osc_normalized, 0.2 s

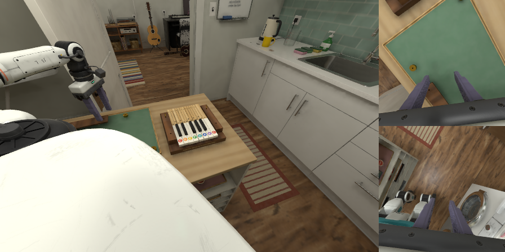R 310 -290 1075, 0 1 -100, -1 -100 -1, 40. L 166 699 941, 0 -1 -100, -73 -68 1, 68. Base. Head 48 44. Camera 124 61 1345, 48 53 -70, 75 -67 0

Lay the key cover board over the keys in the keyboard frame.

[0.000, 0.000, 0.000, 0.000, 0.000, 0.000, 0.38, -0.155, 0.310, -0.004, 0.004, -0.003, 0.251, -0.06, 0.000, 0.000, 0.000, 0.000, 0.000]
